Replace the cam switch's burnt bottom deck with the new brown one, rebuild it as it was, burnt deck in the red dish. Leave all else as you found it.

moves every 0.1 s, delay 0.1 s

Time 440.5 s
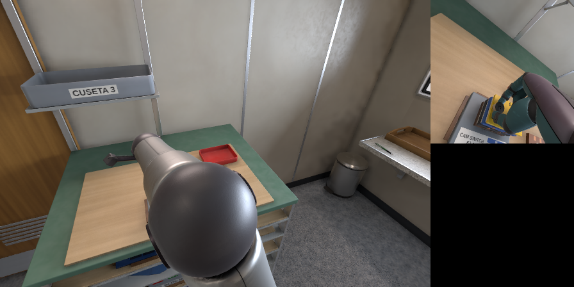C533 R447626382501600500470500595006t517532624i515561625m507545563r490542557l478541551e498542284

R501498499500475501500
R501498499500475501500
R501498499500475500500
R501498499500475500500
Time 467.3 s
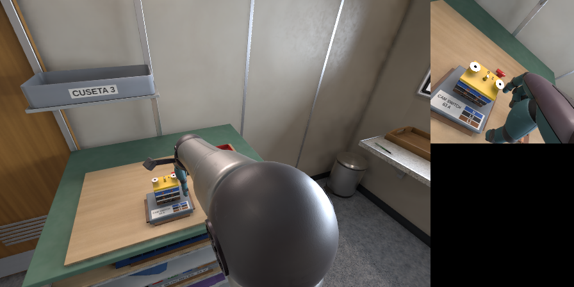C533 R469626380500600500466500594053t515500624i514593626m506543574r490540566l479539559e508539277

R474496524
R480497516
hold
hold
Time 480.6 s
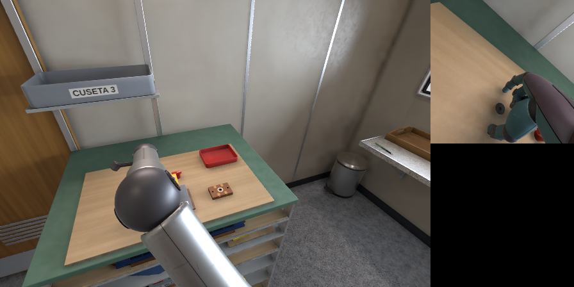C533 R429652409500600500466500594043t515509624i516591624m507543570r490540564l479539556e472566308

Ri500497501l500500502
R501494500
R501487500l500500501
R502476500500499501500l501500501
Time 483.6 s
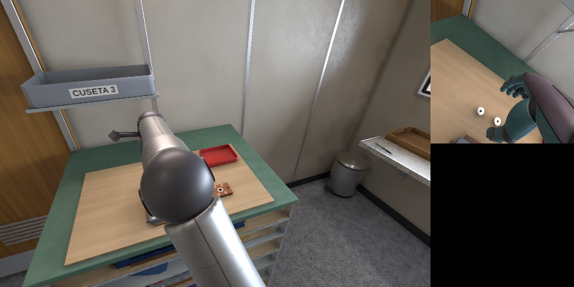C533 R434621404492600497460499592072t515504624i521591626m504592625r488594622l472594608e485554303

R546492458
R546499457t500498500
R540502463
R532502471
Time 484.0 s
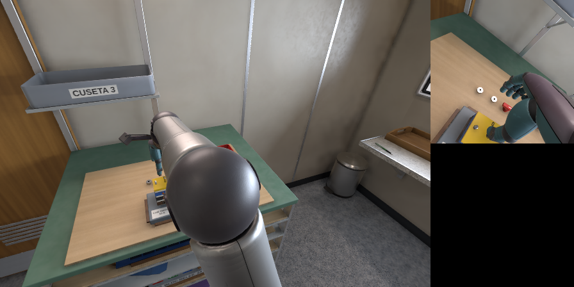C533 R449617391492600498460499592069t515505624i521589626m504589625r488590622l472592608e497544290

R519502482
hold
R503500497
hold
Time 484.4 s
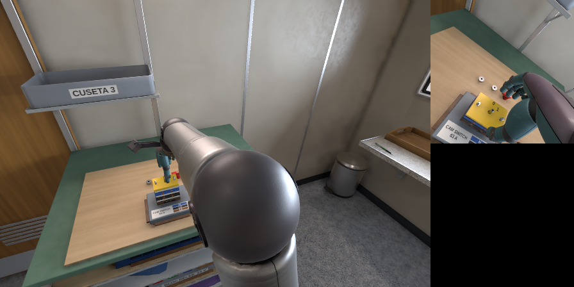C533 R455618385492600497460499592070t515505624i521589626m504589625r488590622l472592608e504541284

hold
R502509500
R501521500
R501532500
R501534500e489505509
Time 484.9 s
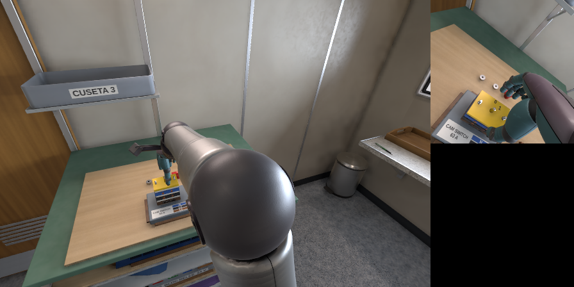C533 R455622385492600497460500592070t515505624i521589626m504589625r488590622l472592608e504541285

R501531499
R501524499
R501515499
hold
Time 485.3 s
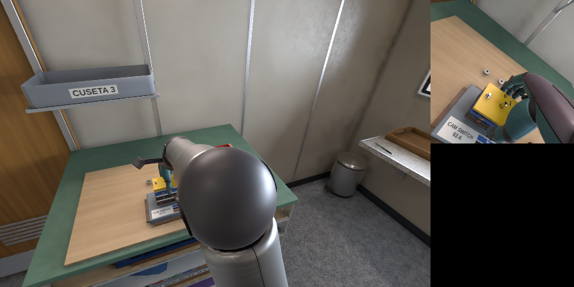C533 R455632385492600497460500591070t515505624i521589626m504589625r488590622l472592608e501542288

hold
hold
hold
Rt500513500i500489500m500488500r500489500l500485501
hold
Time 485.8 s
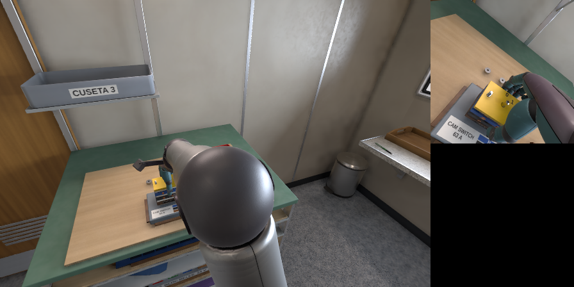C533 R455634385492600497460499592069t515505624i521589626m504589625r488590622l472591608e500543288

Rt500512500i500489500m500488500r500489500
Rt500499500i500500499m501500500r500494500l500499500
Rt500505500i500498500m500500499
Rt500511499i500496499m500499499r500499499
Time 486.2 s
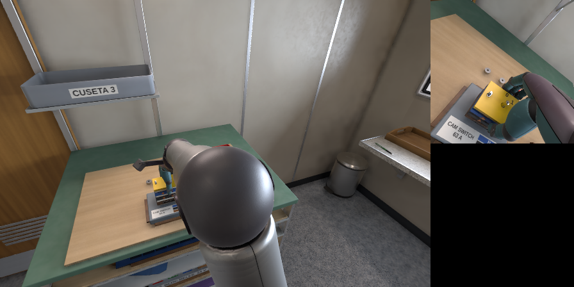C533 R455634385492600497460499592056t515510625i521582625m504581625r488578622l472578610e500543288

Rt500515499i500494500m500497500r500499499
Rm500497500
Rt500514498i500493499m500495499r500499500l500498500
Ri500492499
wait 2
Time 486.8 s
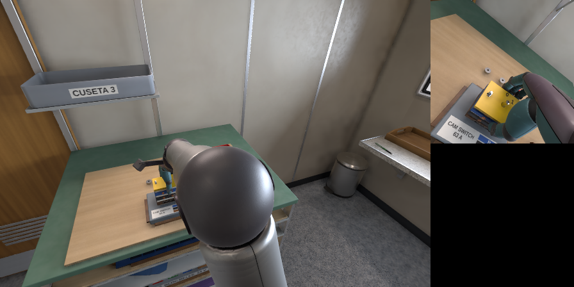C533 R455634385492600497460500592054t515512624i521581625m504580625r488579622l472577610e500543288

R501493500
R501485500
R501474500
R502466499
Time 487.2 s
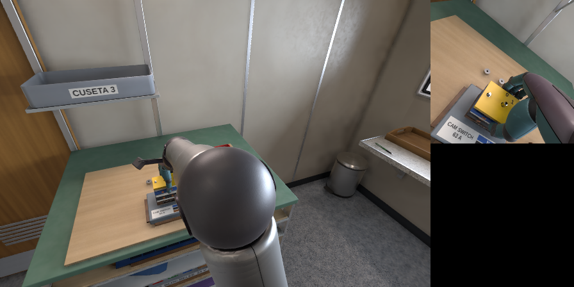C533 R455631385492600497460500591054t515512624i521581625m504580625r488579622l472577610e500542288

R502464499
R502468499
R501478500
hold
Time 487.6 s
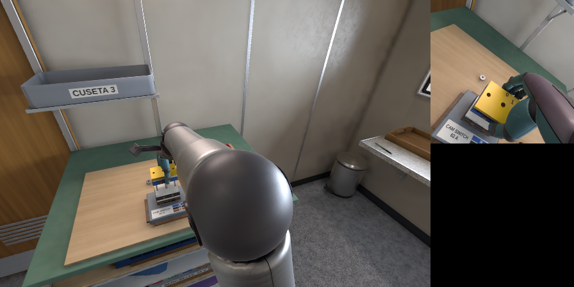C533 R455620385492600497460499592054t515512624i521581625m504580625r488579622l472577610e503541284

hold
hold
hold
R492498490
R481497480500500501500
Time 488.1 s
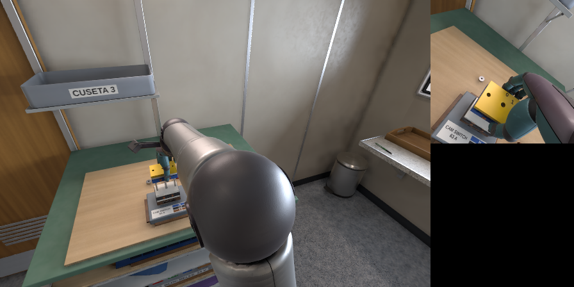C533 R455619385492600497460499592054t515512624i521581625m504580625r488579622l472577610e503541284

R469496468500499501500
R462497461
R458503458500499501500
R457511458
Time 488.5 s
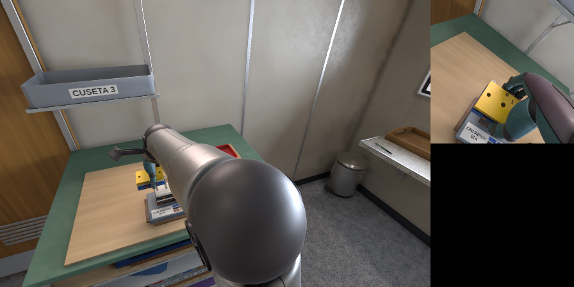C533 R444618375491600497459499591054t515512624i521581625m504580625r488579622l472577610e504540280

R462526462
R468539468
R477551476
R483556482e468510502
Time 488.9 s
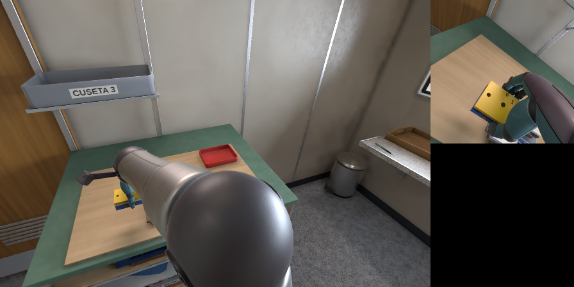C533 R431628363491600497459499591054t515512624i521581625m504580625r488579622l472577610e501541276

R491555488e468511505
R495550493
R500540497
R501529499
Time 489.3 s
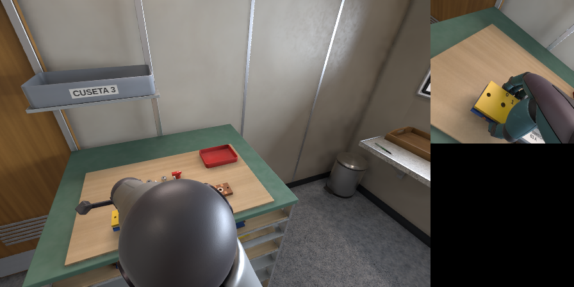C533 R427646359491600497459499591054t515512624i521581625m504580625r488579622l472577610e490544278

R502516500
hold
hold
hold
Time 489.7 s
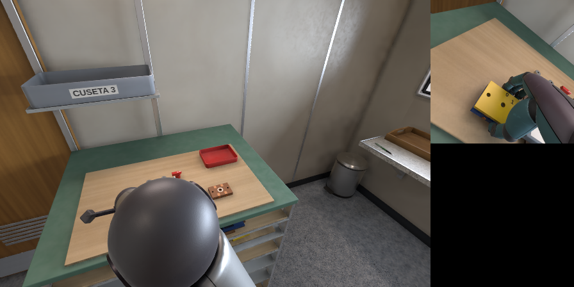C533 R427652359491600497459499591054t515512624i521581625m504580625r488579622l472577610e486546280

R501500499t500507500i500497500m500498500r500499500
Rt500499500i500499500m500499500r500499500
Rt500498500i500502500m500502500r500502500l500502500
Rt500496500i500504500m500505500r500505500l500505500
Rt500493500i500509500m500510500r500511500l500512500
Ri500507500m500511501r500509500l501510500
Rt500496500i500504500m500511501
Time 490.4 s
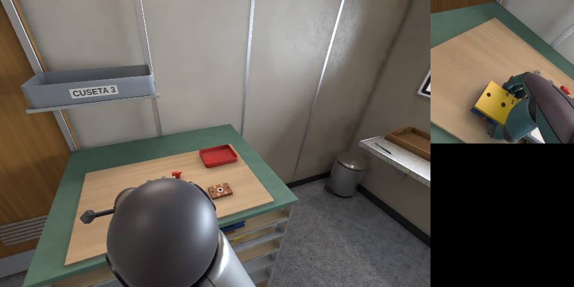C533 R427652359491600497459499591065t515506624i521587625m504585624r488587622l472586610e486546280

Rt500499500m500508501l500504499
Rm500507500l500503499
Rt500501500m500506500
R501493500
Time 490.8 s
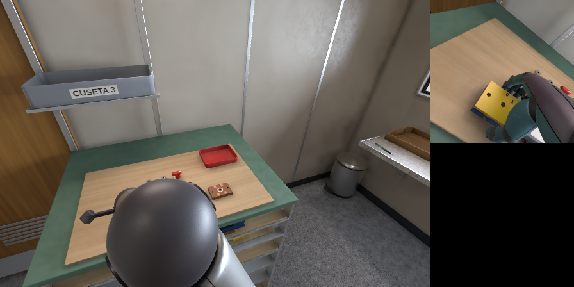C533 R427652359491600497459499591072t515503624i521589625m504590625r488590622l472590609e486546280

R501482500m500503501
R501468505m500499500
R502457514m500496500
R504453527m500495500
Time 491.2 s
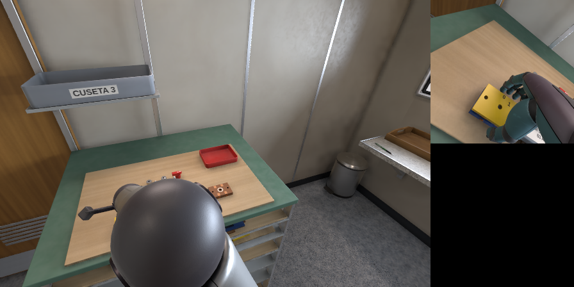C533 R427648359491600497459499591073t515504624i521589625m504594625r488590622l472591608e489545279

R509455539500501499500
R520465543
R536478540
R549490534
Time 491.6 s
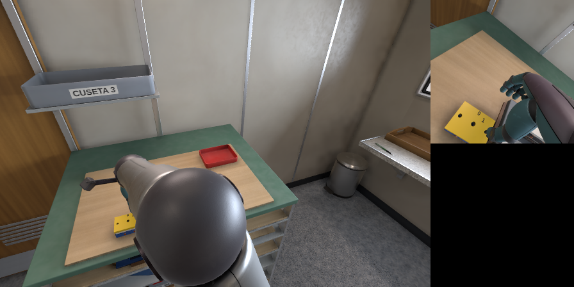C533 R429633370491600497459499591070t515504624i521589625m504590625r488590622l472592608e493544282

R556496529
R553499524
R545500520
R532500513
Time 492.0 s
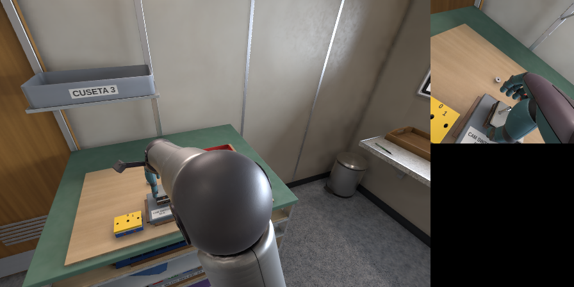C533 R446631381492600497460499591070t515504624i521589625m504590625r488590622l472592608e500542287

hold
R507500502
hold
hold
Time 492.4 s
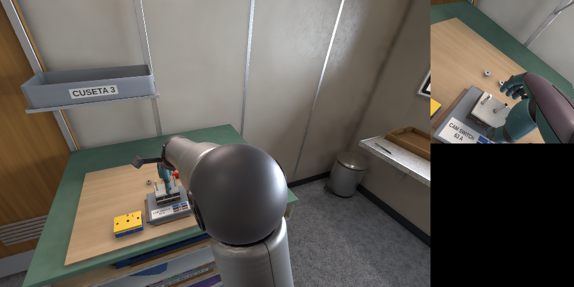C533 R454631385491600497459499591070t515504624i521589625m504590625r488590622l472592608e503542289

hold
R501509499
R501518499
R501524499
R501522500
